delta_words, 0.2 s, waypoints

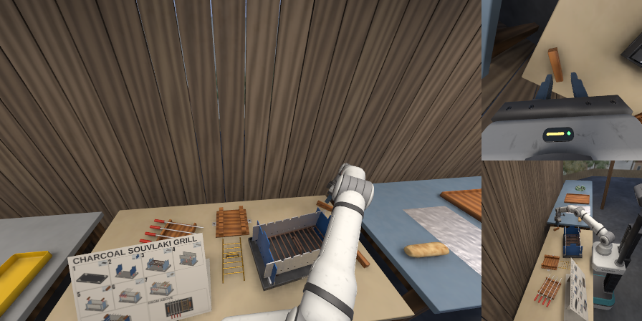R 525 711 684, -11 99 9, -70 -1 -72, 36. Base. Camera 800, 0 54 84, 100 0 0

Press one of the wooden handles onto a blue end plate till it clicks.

R right 3 down 7 away 2 tipaway 0 B500500499
